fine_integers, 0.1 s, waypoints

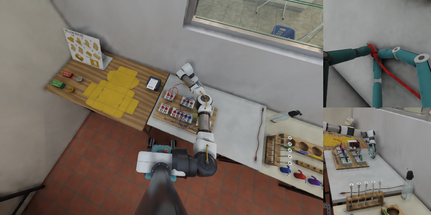R 670 -341 17, -33 -60 -73, 35 64 -68, 9, tips 0 -18 200, 5 4 200, -6 4 200. Base. Camera 94 -1 1006, 36 3 -93, 8 -100 0
66999,-34133,1687,-6896,-26804,10576,867,0,-1815,20041,546,413,19951,-607,388,19954,0,0,0

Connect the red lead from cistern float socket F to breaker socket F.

66961,-34139,1719,-6896,-26800,10582,0,0,-1215,19941,546,213,19952,-407,288,19954,-3,3,0
